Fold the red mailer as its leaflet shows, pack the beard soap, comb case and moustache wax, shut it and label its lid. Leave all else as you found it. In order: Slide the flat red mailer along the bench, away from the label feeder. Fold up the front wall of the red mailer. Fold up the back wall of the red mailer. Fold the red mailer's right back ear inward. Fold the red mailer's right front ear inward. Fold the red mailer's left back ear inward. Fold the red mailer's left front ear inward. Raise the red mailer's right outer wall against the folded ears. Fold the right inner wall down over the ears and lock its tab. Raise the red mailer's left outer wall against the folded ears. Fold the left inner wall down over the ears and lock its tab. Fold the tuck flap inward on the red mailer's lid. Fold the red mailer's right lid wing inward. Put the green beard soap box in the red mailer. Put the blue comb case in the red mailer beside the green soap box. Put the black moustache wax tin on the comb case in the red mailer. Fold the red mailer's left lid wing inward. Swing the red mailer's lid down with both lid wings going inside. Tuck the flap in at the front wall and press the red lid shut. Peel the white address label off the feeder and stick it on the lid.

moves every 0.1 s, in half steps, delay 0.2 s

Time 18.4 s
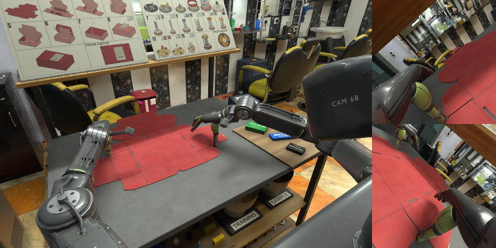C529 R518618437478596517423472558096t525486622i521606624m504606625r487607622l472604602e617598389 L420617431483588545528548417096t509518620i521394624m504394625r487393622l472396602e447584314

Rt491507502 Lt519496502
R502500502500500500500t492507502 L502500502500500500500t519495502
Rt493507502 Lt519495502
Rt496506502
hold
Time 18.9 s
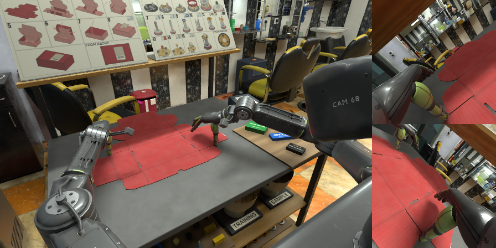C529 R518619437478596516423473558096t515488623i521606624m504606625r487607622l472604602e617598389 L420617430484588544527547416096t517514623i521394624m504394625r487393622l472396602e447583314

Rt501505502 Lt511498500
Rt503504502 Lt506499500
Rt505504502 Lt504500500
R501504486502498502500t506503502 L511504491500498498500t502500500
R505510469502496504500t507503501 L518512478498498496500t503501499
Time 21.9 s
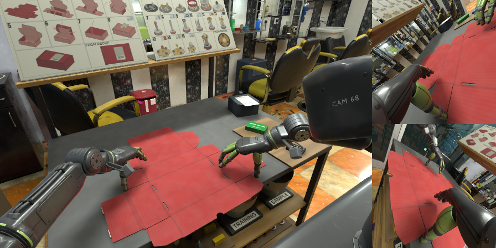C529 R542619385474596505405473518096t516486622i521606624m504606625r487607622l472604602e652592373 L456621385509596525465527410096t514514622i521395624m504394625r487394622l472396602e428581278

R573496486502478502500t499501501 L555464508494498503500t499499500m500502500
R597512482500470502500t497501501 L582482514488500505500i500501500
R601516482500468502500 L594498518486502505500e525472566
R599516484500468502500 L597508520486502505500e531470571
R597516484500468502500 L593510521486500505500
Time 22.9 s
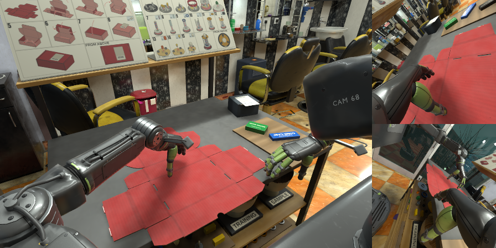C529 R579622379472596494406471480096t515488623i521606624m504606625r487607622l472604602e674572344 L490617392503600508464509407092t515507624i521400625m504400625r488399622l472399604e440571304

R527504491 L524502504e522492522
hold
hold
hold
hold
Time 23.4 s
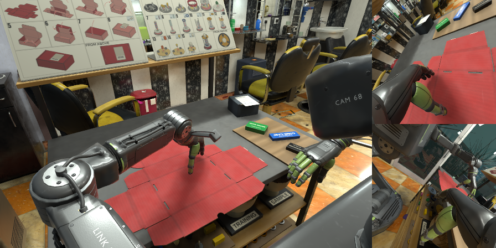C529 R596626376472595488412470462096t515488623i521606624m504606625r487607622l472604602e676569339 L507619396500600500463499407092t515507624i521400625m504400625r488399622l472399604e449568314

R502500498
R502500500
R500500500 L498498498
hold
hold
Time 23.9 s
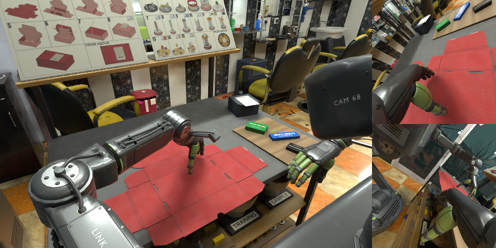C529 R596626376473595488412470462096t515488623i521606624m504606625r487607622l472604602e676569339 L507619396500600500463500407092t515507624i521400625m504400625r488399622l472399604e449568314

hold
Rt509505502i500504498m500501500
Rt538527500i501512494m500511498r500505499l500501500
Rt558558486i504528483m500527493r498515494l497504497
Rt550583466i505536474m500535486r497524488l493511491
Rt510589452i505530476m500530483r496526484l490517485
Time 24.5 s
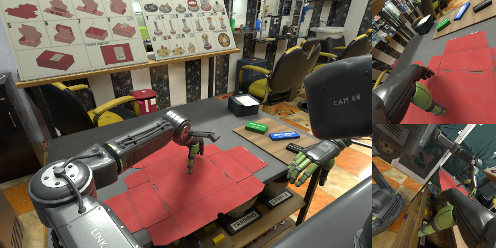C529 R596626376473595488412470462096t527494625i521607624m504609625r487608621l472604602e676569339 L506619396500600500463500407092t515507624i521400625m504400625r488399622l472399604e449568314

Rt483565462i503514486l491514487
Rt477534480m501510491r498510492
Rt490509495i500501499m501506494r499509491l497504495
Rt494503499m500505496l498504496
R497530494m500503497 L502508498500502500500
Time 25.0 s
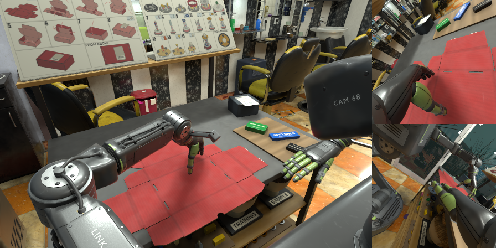C529 R596626376473595488412470462029t559602575i527643598m504650606r483639604l462618591e676569339 L506619396500600500463500407092t515507624i521400625m504400625r488399622l472399604e449568314

R495574488502502500500i500501499l499504494 L504522498500504500500
R486596483i500501498 L504528498
R475594476500502498500m500499500 L502524498
R448564465m500499500 L500520496
R421528456i500501498m500503496 L498526496
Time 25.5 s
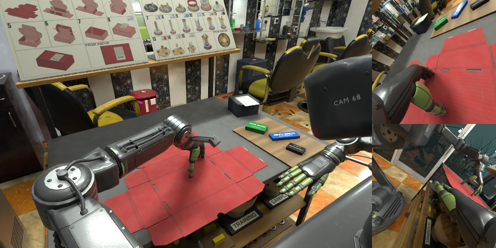C529 R594642373473596489412470463028t556604574i527644597m504651606r483645597l461621588e675571342 L507623396500600500462500408091t515507624i521400625m504400625r488399622l472399604e449570315

R407506451i500501498 L498528496m500498501
R404498450i500502497 Lt500499501
R405496452
R405496452i501502497 Lm501497502
R430474467500498500500 Lt500499500m501496502
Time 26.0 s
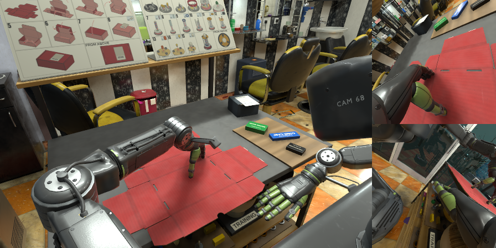C529 R575648362474596489411471464027t555604574i526641600m504650607r483645597l461621588e670580352 L508624396500600502462502408092t515508624i521400625m503401624r488399622l472399604e449571315

R467446489500494500500
R488434505
R491432511 Lm501495501
R486436524l499503496 Lt500498500
R479440534i500503496l499504494 Lm501494501
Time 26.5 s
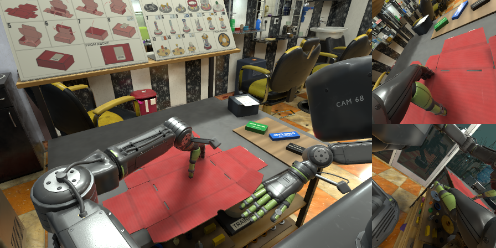C529 R561637355474596488412472461026t555604574i527641601m504650606r483645597l461620589e665586360 L507623396500600502462502408092t515508624i521400625m504402625r488399622l472399604e449571315

R470450543500504502500l498505493 Lt500497501
R463462552500508502500l498505492e477508531
R459476550494516499500l497505492e473508533 Lt501497501m501494500
R459490546483522496500l495505491e467512534 Lt501497501
R460508540477526492500l495505491
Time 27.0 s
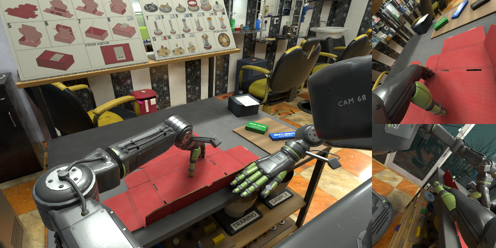C529 R556626363474596488412471463026t555604574i527641600m504650606r483645597l464619590e661588365 L508623396499600501462501408092t514507624i521400625m504401626r488399622l472399604e449570315

R462524536475528493500l494505491
R471524529481520494500l490504490
Rl492504491 Ll500498499
R504498504504500500500l492502493 Lt501495501i500502501m500500501l500500501
R517486494512490501500l490502494 Lt501491502i500504501m500502501
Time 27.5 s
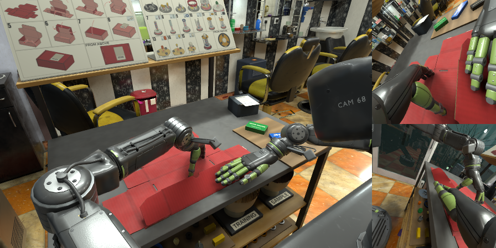C529 R547627370475594477405471486026t555604574i527641600m504650606r483645597l466625582e654591372 L508624396500600502462502408093t514507624i521400625m504398625r488399622l472399604e449571315

R525484485516484502500l492500497
R528488479519480504500l493499499
R533500466515480505500l495499501 L496506496t501492502
R540512456510480503500l497499503 L496476496
R530512463504486502500l498498504 L498466498
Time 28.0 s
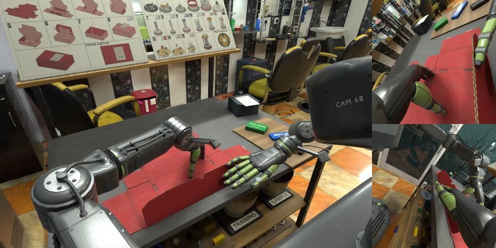C529 R552624367473596487409471469027t555604574i527641600m504650606r483645597l455627575e658589368 L507624396500600502462501408091t514506625i521403626m504397625r488399622l472401605e449571315

R512504481502494500500m500499500l500498504 L500474498t500495501i500502501m500502500
Rm500503496l505499504 Li500502500
Rm500504495l507499504 Lt500509498i500496499m500499499
Lt500505499i500498499m500499500
Rl503498504 Lt500509498i500495499
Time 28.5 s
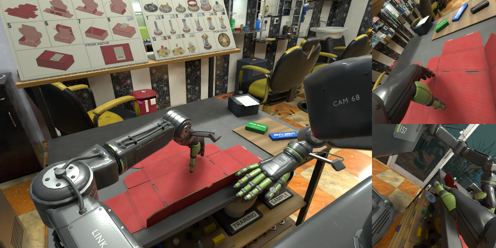C529 R557626361473596488413471461026t555604574i527641600m504648608r483645597l455625580e663586363 L507619396500600500462500408079t515497627i521406627m504400626r488399622l472401605e449569315

Rl501498503
R500498496 Lt500503499
Rm500499500
Rm500503496
hold
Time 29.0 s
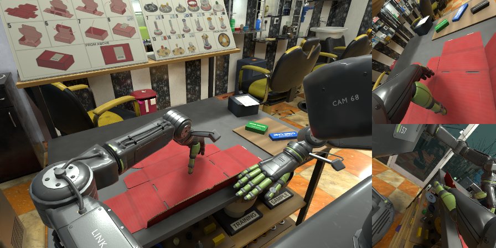C529 R557626361473596488413471461027t555604574i527641600m504650606r483645597l460623585e663586363 L507619396500600500462500408092t515506625i521400626m504399626r488399622l472401605e449569315

hold
R537478508490506497500 L498464498t500492500i500508500m500507500r500508500l500507503e502478496
R574456520481514492500 L497432494502496500500t500488500i500511500m500511500r500512500l500511504e503462494
R589446525479518492500 L505428475506488501500i500511500m500511500r500512500l500511503e496454482
R585446525475518491500 L511444455510482501500t500490500i500510500m499511500r500512500l500513501e489452471
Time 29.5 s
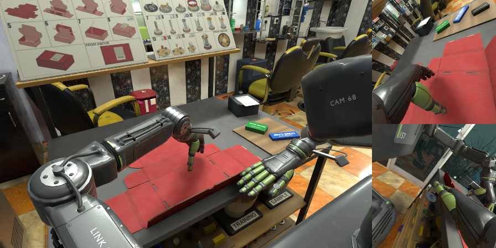C529 R563623363475595484411471465027t555604574i527641600m504650606r483645597l460623585e665584360 L507614396500600500462500407084t515502625i521405626m505403626r488403622l472405607e449567314

R566446531465520488500 L514464440516476502500t500489500i500511500m499512500r500512500e484458465
R544446538456524486500 L515482434517472504500t500489500i500510500m500512500r500512500
R520452540452526485500 L519492432517472504500t500491500i500511500m500513500r500512500l500507499
R504458538450526485500 L519496432517472504500t500491500i500512500m500513500r500511500l500509500
R494462537450524485500 L521498431516472502500t500490500i500506500m500506500r500505500l500504500
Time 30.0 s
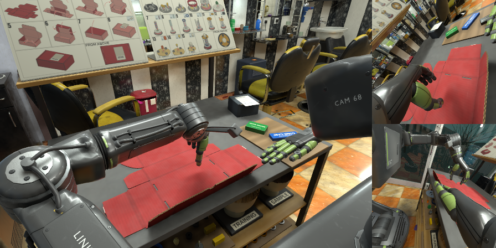C529 R581609371479589459404474493027t555604574i527641600m504650606r483645597l460623585e672576349 L511603383496599512482512402049t515485625i521421626m504421626r488423622l473422609e447555307

R488462535450524485500 L521498431516470502500t500495500i500503500r500504500l500504500
R485464534452526485500 L521496431517470504500t501493499i500506499m500504499
R487466531452526485500 L521496431517472504500t500497500i500503500m500503500l500502500e547464525
R489466531450524487500 L521498429517472504500t500491498i500505499m500504499e558462532
R489466529455524489500 L518498436517472504500t499500500i500499500m500501500e566468537
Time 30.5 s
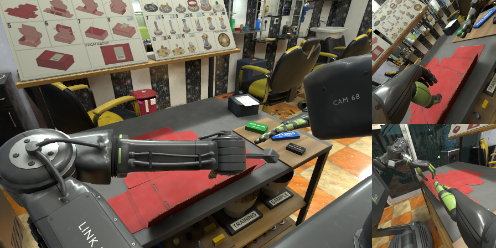C529 R579598380477565428403493525027t555604574i527641600m504650606r483645597l460623585e667581358 L517602365487595527507528404028t515475624i521433625m504431625r488432622l473430609e450549307

R492478517473516493500 L512498461510482503500t500501500m500499500e547480527
R496492502492504497500 L505498485m500499500
hold
R498498498500500500500
hold
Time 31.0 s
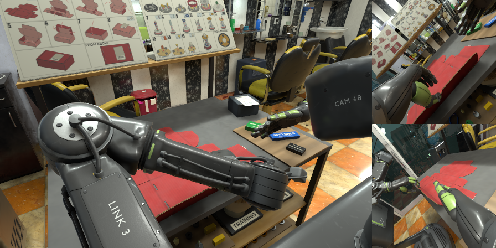C529 R577592385471546416408509537027t555604574i527641600m504650606r483645597l460623585e663584363 L521602355480592534521538410025t515473624i521433625m504433625r488432622l473430609e462542314

hold
R493486513479510494500 L497522508t500495500i500505500m500505500r500505500l500505500
R487472528459522488500 L494544517502498500500
R484470538450524487500 L492550519i500505500m500505500r500505500l500505500
R482474542450524487500e484500520 L490548517t500496500i500505500m500505500r500505500l500506500
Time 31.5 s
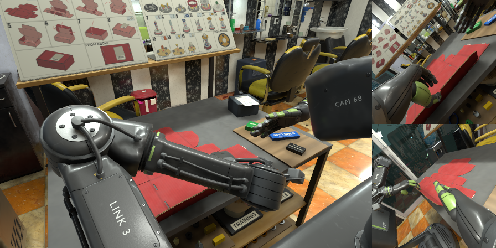C529 R576590387467538413410516541027t555604574i527641600m504650606r483645597l460623585e663584363 L520605356480592534521538410022t515471624i521435625m504435625r488434622l472432609e462543315

R475482547451524489500 L488546515t500496500i500505500m500505500r500505500l500506500
R471486551451526489500 L489542513i500505500m500505500r500505500l500506500
R466492560449524489500 L493526509t500496500i500505500m500505500r500505500l500506500
R464494564449524491500 Lt500496500i500505500m500505500r500505500l500506500
R462496564449524491500 Lt500496500i500506500m500505500r500506500l500505500
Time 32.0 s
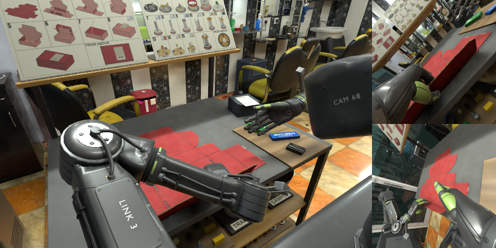C529 R570583398451505413423545546027t555604574i527641600m504650606r483645597l460623585e657586369 L518617361480592534521538410009t515466624i521442625m504442625r488441622l472440610e462552320

R460496564451524491500 L500498496t500499500i500503500m500501500r500506500l500504500
R460496564451524491500e460528526 Lt501489496i500506497m500502498
R460496564451524491500e458538524 L498494498t502478490i499511494m500504497e502492498
R460496564449526491500e456536523 L494464501491502493500t503470485i499515492m501506496e477474470
R460494562449526491500e456528521 L490432499484504484500t502474487i499517492e450466441
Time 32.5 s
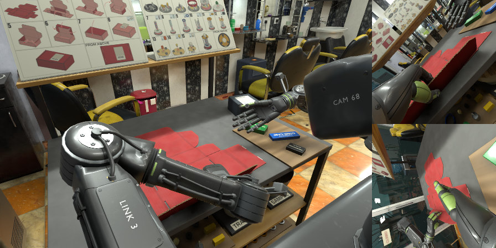C529 R557581420431470435439573531027t555604574i527641600m504650606r483645597l460623585e647591378 L517618362480592534521538410000t516462624i521446626m504447624r488450622l472448610e462553320

R458498563449526493500 L487418495483506476500i498519492m501506498r500501500l500501500e438472426
R456506565449526495500 L485416491485510473500t501476489e438484422
R457522567451526497500e455518517 L485416491487512473500m500505498e442492426
R457540569456528499500 L485418491489510473500t499473487i491513493m500507496r501508496l502502499e451500433
R457554567460528502500 L485420491489510473500e460504440
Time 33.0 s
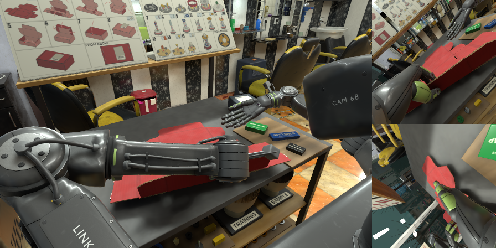C529 R545581440416453472450586505027t555604574i527641600m504650606r483645597l460623585e635597383 L515600361499597523522522405000t518461624i528449624m505448624r487448623l471448610e450546305

R460552558466526503500 L485426491489510473500e471508451
R473534533480516502500 L489452495492504483500i501513494l500501499
R491512509 L496482496
hold
hold
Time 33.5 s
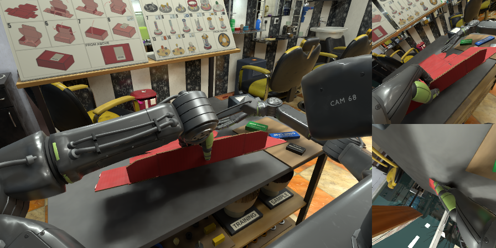C529 R535593455415448504448585490027t555604574i527641600m504650606r483644598l460623585e623602386 L512583359520597514518510402000t515460623i517448624m505449623r487451621l473450608e440547290

L500498496502500498500
Rr499501499
R498496496
hold
Rr500501499
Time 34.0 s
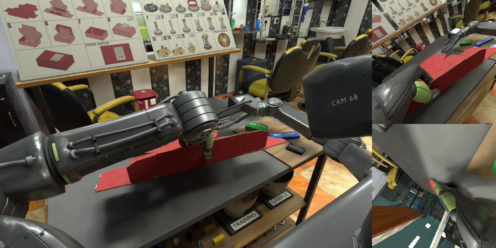C529 R535593455415448504448585490027t555604574i527641600m504650606r482645598l460623585e623602386 L512583359520597514518510402000t516460623i518448624m505449623r487452621l473450608e440547290

R498496496r500501498
hold
hold
L500498498498490498500
Rr499500500 L500498498498484496500
L500498498498482496500
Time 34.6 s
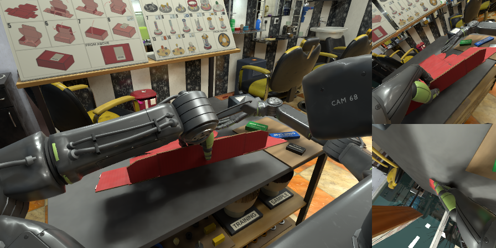C529 R535592455415448504448585491027t555604574i527641600m504650606r482645597l460623585e623602386 L513583359520597514518510402000t516460623i518448624m505449623r487452621l473450608e440547290

R496500496 L498498496498482496500
R472512487500496502500r499500500 L498498496498488498500t501473487
R447524475498492504500e464532500
R437526470499490506500r500501500 L498498498500496498500
R434522469501490506500
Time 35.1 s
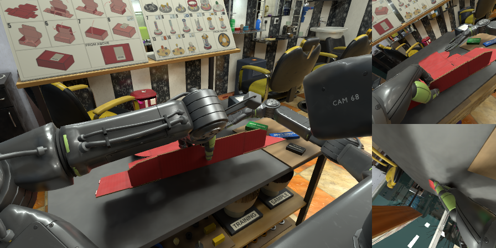C529 R531594453415447502447584489027t555604574i527641600m504650606r482644598l460623585e622603386 L513583359520597514531507405000t515461623i518448624m505449624r487450622l473450608e442545292

R432512469500490504500r500502498
R430506469500490502500m500504495r499504495 L502504498502500502500
R428502469500490500500m500504494r499502497 L506536497503498510500
R435502473500490498500m499505493r499503496 L512572499504494518500
R460498482m499505493r499502496 L516588498504492524500e540496558
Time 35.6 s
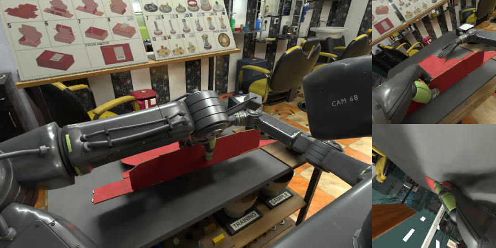C529 R513598445418443494445582484026t555604574i527641600m505650607r483644599l460623585e610609387 L513585359518597515532508406000t515460623i518448624m505449623r487452621l473450608e443544293

Rm498505492r500503496 L516590498505492526500t500475488i502516493m500507496r501502499e549498565
R502498498m498505492r500502497 L516588498505492526500e558506570
Rm499504492 L516586498504492524500
Rm499504492 L510566497501496514500i498513494m500506497r501503499
Rm500499500 L502540498
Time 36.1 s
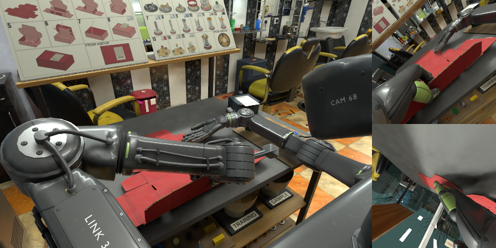C529 R506599442418444491446582482028t555604574i527641600m504652604r482643600l460623585e604609387 L516609359495598518535519408000t517460623i522447625m504450623r488452621l473450608e454545308

Rm500501498 L498518496
Rr500503497
Rm501501498 L500498498500500502500
Rr500503497
Rm501502498r500502497 Lt498475488i500514494r500502499
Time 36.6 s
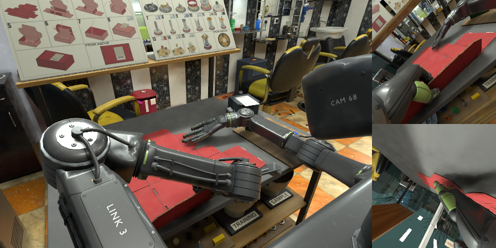C529 R506599442418444491446582482028t555604574i527641600m504652602r482644599l460623585e604609387 L517617359491598519535520409000t517460623i520447625m504449623r488452621l473450608e459549316

L498498498
hold
Rm500501499r500501498 Lt497475488i498513495
Rm500501500r500501498 L498498498
Rr500502497
Rm500502499r500502497
Rm501501500
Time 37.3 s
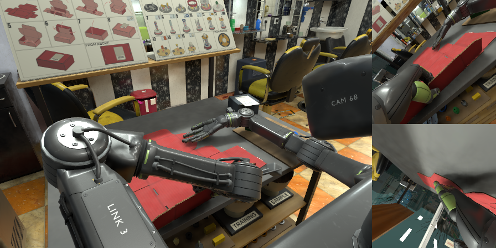C529 R506599442418444492446582482028t555604574i527641600m504653601r483643600l460623585e604609387 L517617359491598519535521409000t517460623i523447625m504450623r488453621l473450608e459549316

Rm501502499
R521494506500502498500
R556488520501508494500m500500499
R582484532503512492500m500501499
R588480533501514492500m499500499e562478498
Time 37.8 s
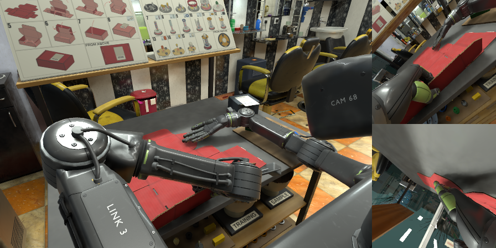C529 R506599442417444492446582482028t555604574i527641600m505654602r483642601l460623585e605609387 L517617359491598519535521409000t517460623i523447625m504450623r488453621l473450608e459549316

R586482533501514492500m499500500e556474498 L498480498498502498500t496475488i497513494m501506496
R586482533501514490500m500500499 L494450499495502492500
R565486523501510492500 L490426499495502486500
R529490509 L487420495494504483500i499514493m501507496e456478440
L485420495496506478500e455486436
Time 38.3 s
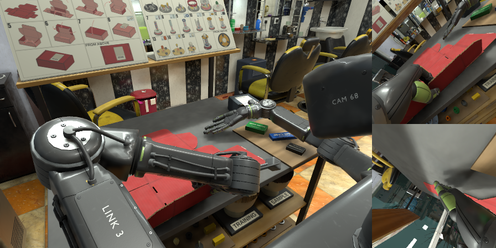C529 R528596452413451501451587489028t555604574i527641600m504653603r483642601l460623585e621604387 L516614360492598518535519408000t517460623i521447625m504450623r488453621l473450608e456547312

L484420498500506478500e458494440
L486420497500508480500e462500448
L488420497500508480500e469502453
L491440495498506484500e478500464
R500498498 L494470497499502492500t496476489i499515494e490502485
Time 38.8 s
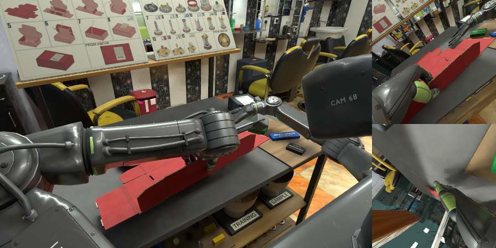C529 R534594455412453504453588491028t555604574i527641600m505653602r483642601l460623585e622603386 L513591359512598514533510406000t516460623i521447625m505450623r488453621l473450608e445544296

L498492498e496502496
hold
hold
hold
hold
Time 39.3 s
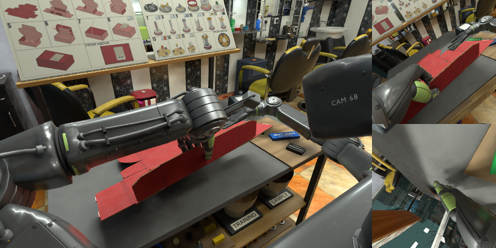C529 R534595455412453504453588491028t555604574i527641600m505653602r483642601l460623585e622603386 L512583359520597514531507405000t516460623i520447625m505450623r488453621l473450608e443544292

L500500496
hold
hold
hold
R472506485500496504500 L500498498502502498500
R445514473499492508500 L500496498502504498500
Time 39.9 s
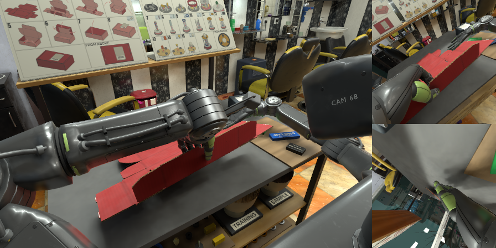C529 R534595455412453504453588491028t555604574i527641600m505653602r483642601l460623585e622603386 L512584359520597514532507405000t516460624i520447625m505450623r488453621l473450608e443544292

R432516469499490510500 L500496496502504500500t495476488i500516493
R434512469499490508500 L500498496500504500500
R434508469501490506500
R434504469501490506500 L502504498502500502500
R435500471498490504500 L506536497503498512500
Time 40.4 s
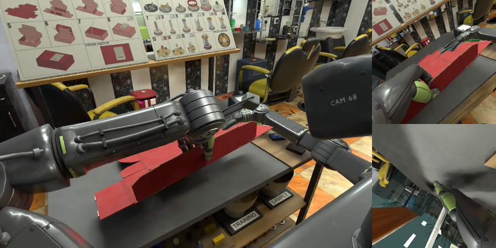C529 R522598449415448498448584487028t555604574i527641600m505653602r483642601l460623585e615608387 L512584359520597514529507405000t516460623i519447625m505450623r488453621l473450608e442545291

R437500472498490504500 L512572497504494520500
R462498482 L516588498504492524500
L518590498505494526500
R502496498 L518588498505494526500e556504571
L516586498504492524500
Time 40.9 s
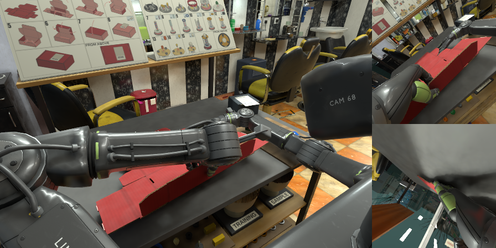C529 R506599442418444492446582482028t556604574i527641600m505653602r483642601l460623585e604610387 L514599359505598517531514406000t516460623i519447625m505450623r488453621l473450608e447545300

Rr499503496 L510566497501496514500
L502540498
L498518496500500502500
hold
hold
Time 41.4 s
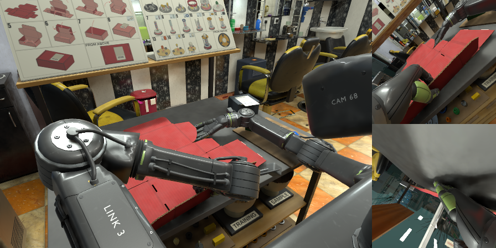C529 R506599442418444492446582482028t556604574i527641600m505653602r483642601l460623585e604610387 L517617359491598519532520407000t515460624i519447625m505450623r488453621l473450608e457549314

Rr500503497 L500498498
hold
Rr500503496
Rr500502497 Lt497487495i501509496m500504498r500500499
Rr500501499 Lt499500500i500501500m500501500r500501500
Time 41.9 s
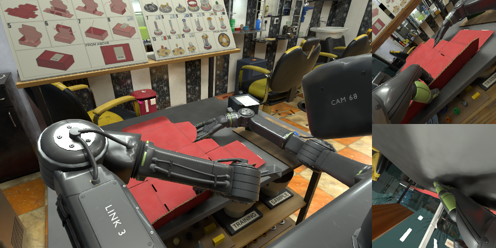C529 R506599442418444492446582482028t556604574i527641600m505653602r483645598l460623585e604610387 L517617359491598519532521408000t515460624i519447625m505450623r488453621l473450608e458549315

Rr500499500 Lt500502500i500498500m500498500r500498500l500498500
Rr500499501 Lt500503499i499495500m500495500r500495500l500495500
Lt499509500i499489501m500489501r499483501l499486501
Rl500499501 Lt499524500i500479500m500479502r499472502l498477501
Lt500530500i501470500m500469502r500469501l498472502
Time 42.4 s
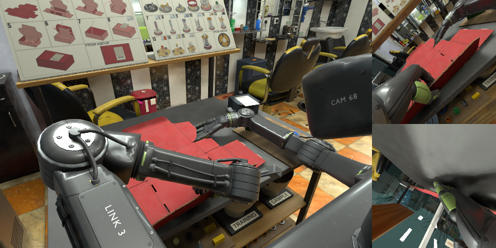C529 R506599442418444492446582482028t556604574i527641600m505653602r483645597l460623585e604610387 L517617359491598519532521407004t516464624i519444625m505447623r488450620l473447608e458549315

Lt500522500i501477499l500475500
Li502487500m499485500r501488500l501487500
Lm499494500r500492500l502492498
hold
hold
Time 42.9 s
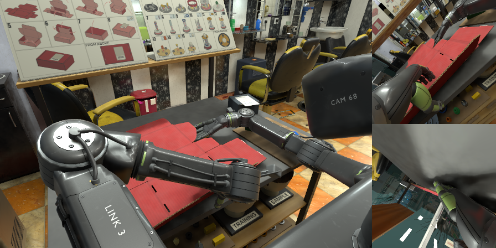C529 R506599442418444492446582482028t556604574i527641600m505653602r483645597l460622585e604610387 L517617359491598519532521407064t515493624i520414625m505415625r488417622l472414610e458549315

Ll500499500
hold
L500500498498498498500
Rl500501500 L498500502494496497500
L496500504491494495500
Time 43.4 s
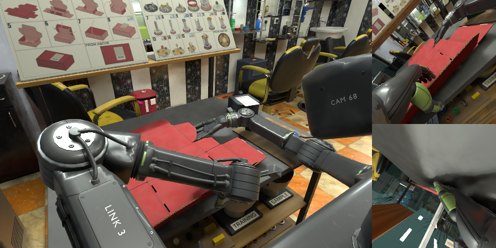C529 R506599442418444492446582482028t556604574i527641600m505653602r483645597l460622585e604610387 L517617359491598519532521407066t515494624i521413626m504413626r487412622l473410609e458549315

L496500504491494495500
Rl500501499 L498502504489494495500
Rl499500500 L499502506491494493500
Rl500499500 L499500506491494493500
Rl500499501 L496500504491494495500
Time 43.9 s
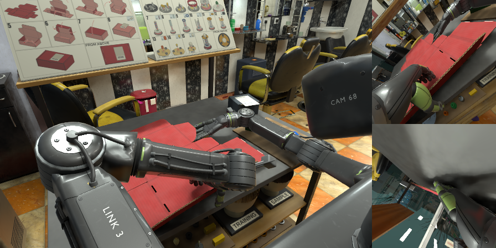C529 R506599442418444492446582482029t556604574i527641600m505653602r483645597l460624584e604610387 L516618361495599510538511408066t515494624i521413626m504413626r487412622l473410609e457550315

L496502504491494495500
Rl500499501 L496502504491494495500e500500500
L496500504491494495500
L496500504489494495500
L497502506489494495500
